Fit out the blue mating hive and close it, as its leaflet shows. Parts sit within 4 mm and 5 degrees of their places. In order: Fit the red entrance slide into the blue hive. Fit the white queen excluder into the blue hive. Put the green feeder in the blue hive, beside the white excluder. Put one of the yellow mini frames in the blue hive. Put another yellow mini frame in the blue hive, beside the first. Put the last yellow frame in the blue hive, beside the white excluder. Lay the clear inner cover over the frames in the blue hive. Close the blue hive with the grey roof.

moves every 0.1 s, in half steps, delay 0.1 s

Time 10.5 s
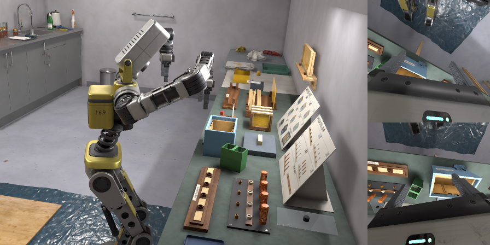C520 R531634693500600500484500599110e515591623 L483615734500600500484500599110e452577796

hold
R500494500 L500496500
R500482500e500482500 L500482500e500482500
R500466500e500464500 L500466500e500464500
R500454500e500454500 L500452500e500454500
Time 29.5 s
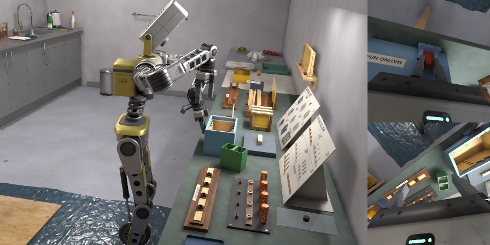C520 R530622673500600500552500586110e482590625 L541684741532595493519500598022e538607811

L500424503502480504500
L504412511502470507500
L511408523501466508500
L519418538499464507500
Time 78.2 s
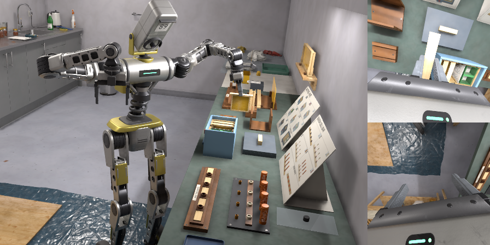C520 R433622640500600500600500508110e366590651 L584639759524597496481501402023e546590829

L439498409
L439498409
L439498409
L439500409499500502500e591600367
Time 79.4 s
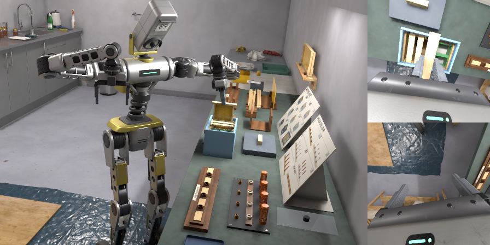C520 R433622640500600500600500508110e366590651 L560641725523597495481500402023e575613789

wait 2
L500520500
L499544502500502500500
L499560502
L500564500
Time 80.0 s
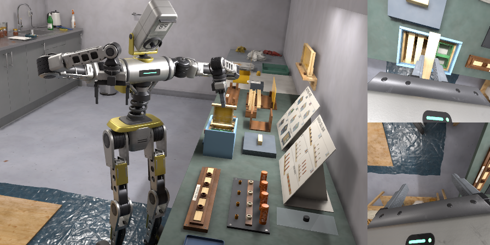C520 R433622640500600500600500508110e366590651 L560649725523597495480500402023e574614792

L500568500
L500570500
L500568500
L500566500
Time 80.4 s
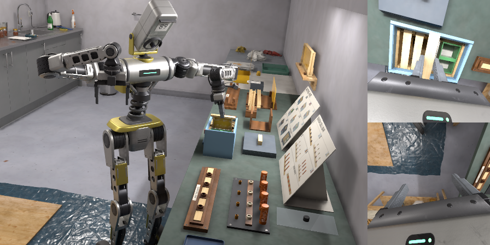C520 R433622640500600500600500508110e366590651 L560662725523597495480500402023e573617795

L500556500
L500542500
L499524502
L497512500
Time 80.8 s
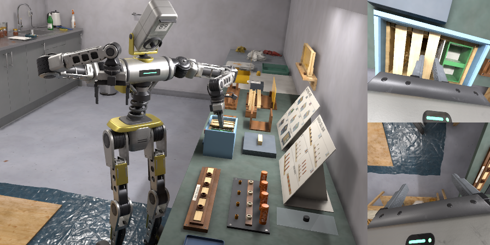C520 R433622640500600500600500508110e366590651 L560673725524597495480500402023e572619795

L500504500
hold
hold
L500502500500500500510
hold
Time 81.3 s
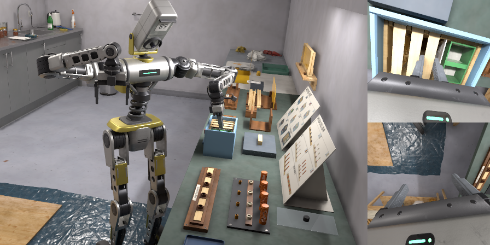C520 R433622640500600500600500508110e366590651 L560674725523597495480500402031e572619795

L502492501
L502476501
L500458500
L500444500500500500494
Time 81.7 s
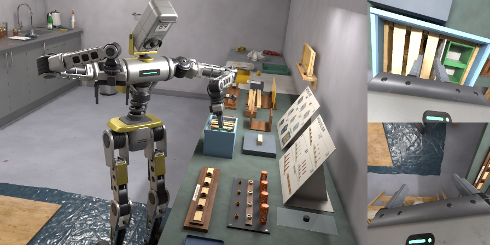C520 R433622640500600500600500508110e366590651 L560670725523597495480500402032e572618795

L500446500
L500460500
L500478500
L500490500
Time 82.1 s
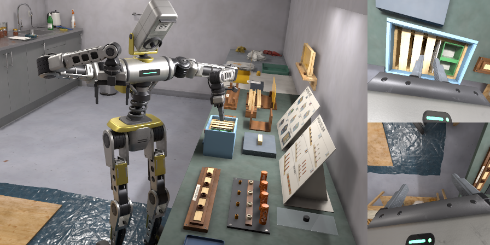C520 R433622640500600500600500508110e366590651 L560660725523597495480500402025e573616794

hold
hold
hold
B500500498
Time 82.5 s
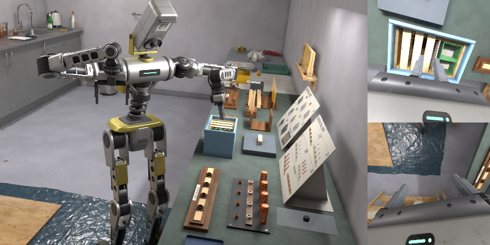C520 R433622640500600500600500508110e366590651 L560660725523597495480500402025e573616794

B500500494
B500500486
B500500478
B500500471
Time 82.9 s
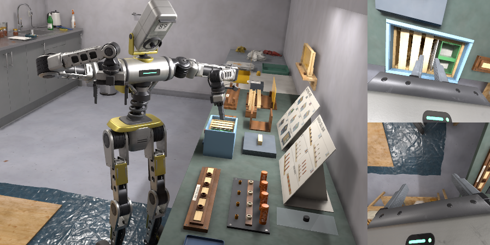C520 R430622640500600500600500505110e362590655 L559660722523597495477500403025e575616790

L500500497 B500500464
R497500500 B500500457
B500500451
B500500445
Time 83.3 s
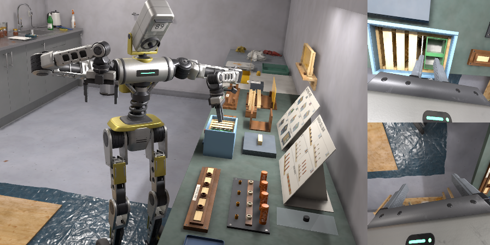C520 R415622644500600500600500491110e351591666 L555660707522597492465500406025e579616774

B500500439
B500500434
B500500429
B500500425
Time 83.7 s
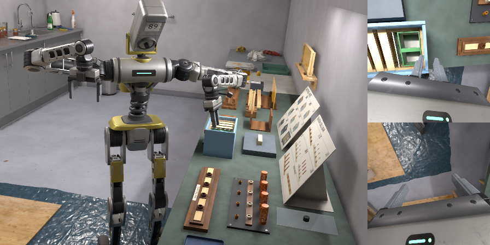C520 R396622653500600500596500472110e337591687 L544660688520597488447500415025e581616748

L498500499 B500500422
B500500420
B500500418
R499500502 B500500416
